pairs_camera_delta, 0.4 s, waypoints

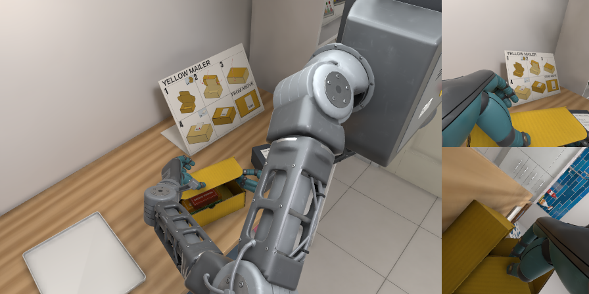R 54 89 1099, -92 -26 31, -39 77 -51, 0, tips 15 37 124, 21 54 126, 4 50 126, -12 46 121. L -70 77 989, 54 17 83, 48 74 -47, 57, tips 15 -11 125, 21 -83 125, 4 -82 126, -13 -83 122. Base. Camera 1794, -1 -74 -68

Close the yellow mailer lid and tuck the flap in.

R: position x=+0 y=+3 z=+1 rotation rx=-0.4 ry=+0.0 rz=-0.9 grip=-1 thumb thumb_x=+6 thumb_y=+17 thumb_z=-6 index index_x=-1 index_y=-12 index_z=-5 middle middle_x=+0 middle_y=-3 middle_z=-2 ring ring_x=+1 ring_y=-3 ring_z=-1 | L: position x=+1 y=+6 z=+4 rotation rx=+0.7 ry=-0.5 rz=+0.1 grip=-1 thumb thumb_x=-1 thumb_y=+0 thumb_z=-1 index index_x=+0 index_y=+0 index_z=+0 middle middle_x=+0 middle_y=+1 middle_z=+0 ring ring_x=+0 ring_y=+1 ring_z=+0 | base forward=+0 left=+0 turn_left=+0.0
